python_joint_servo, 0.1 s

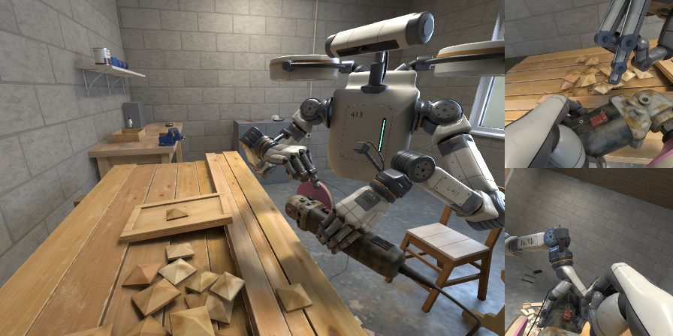R joints 19 35 -5 117 96 -67 -28, 404 -60 1101, 9 65 -76, 40 67 62, 0, tips 21 44 80, 17 48 125, 6 43 75, -10 40 66, -22 39 60. L joints 33 28 -37 118 47 -77 40, 414 -7 999, -16 -41 -90, -93 37 0, 59, tips 14 -7 125, 20 -82 125, 4 -82 125, -13 -81 121, -28 -96 107. Torso joints 640. Camera 926 92 1317, -81 -50 -31, -53 85 0
right.servo_j([0.336, 0.606, -0.093, 2.041, 1.671, -1.164, -0.485])
right.gripper.move(0.000)
right.move_thumb(0.021, 0.044, 0.080)
right.move_index(0.017, 0.048, 0.125)
right.move_middle(0.006, 0.043, 0.075)
right.move_ring(-0.010, 0.040, 0.066)
right.move_little(-0.022, 0.039, 0.060)
left.servo_j([0.571, 0.484, -0.644, 2.057, 0.828, -1.345, 0.705])
left.gripper.move(0.059)
left.move_thumb(0.014, -0.007, 0.125)
left.move_index(0.020, -0.082, 0.125)
left.move_middle(0.004, -0.082, 0.125)
left.move_ring(-0.013, -0.081, 0.121)
left.move_little(-0.028, -0.096, 0.107)
torso.move(0.640)

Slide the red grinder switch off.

right.servo_j([0.282, 0.598, -0.098, 2.059, 1.644, -1.139, -0.514])
right.gripper.move(0.001)
right.move_thumb(0.022, 0.044, 0.080)
left.servo_j([0.583, 0.486, -0.639, 2.063, 0.839, -1.359, 0.712])
left.gripper.move(0.045)
left.move_thumb(0.016, -0.044, 0.118)
left.move_index(0.021, -0.063, 0.123)
left.move_middle(0.004, -0.072, 0.123)
left.move_ring(-0.012, -0.076, 0.121)
left.move_little(-0.028, -0.095, 0.107)
